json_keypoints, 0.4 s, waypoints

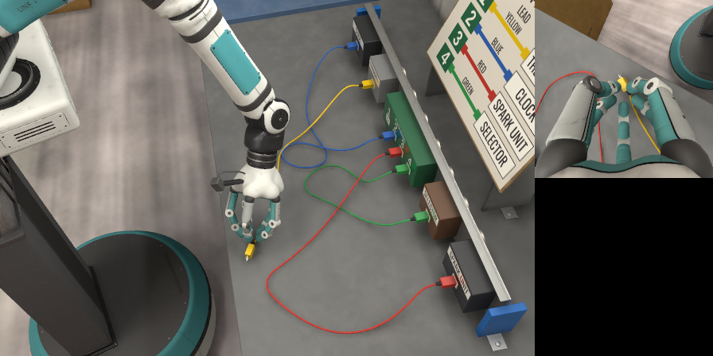R 396 -365 49, -40 -41 -82, 57 59 -58, 25, tips 0 -21 146, 19 -6 147, 12 17 146, -12 16 147, -19 -6 147. Base. Camera 231 -938 1016, 21 56 -80, 90 -43 -7
{"arm": {"points": [444.6, -314.9, 147.0, 383.7, -377.7, 61.8, 409.2, -351.4, 36.0], "thumb": [0.0, -20.5, 146.4], "index": [18.6, -5.9, 146.8], "middle": [12.2, 16.5, 146.2], "ring": [-12.1, 16.1, 147.0], "little": [-19.0, -6.3, 146.7]}, "base": [0.0, 0.0, 0.000]}

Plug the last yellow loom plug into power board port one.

{"arm": {"points": [434.9, -325.7, 120.9, 374.0, -388.7, 35.9, 399.5, -362.4, 10.0], "thumb": [0.0, -20.6, 146.4], "index": [17.8, -5.5, 146.9], "middle": [12.2, 16.6, 146.2], "ring": [-11.0, 15.0, 146.9], "little": [-17.9, -5.8, 146.7]}, "base": [0.2, -0.1, 0.000]}
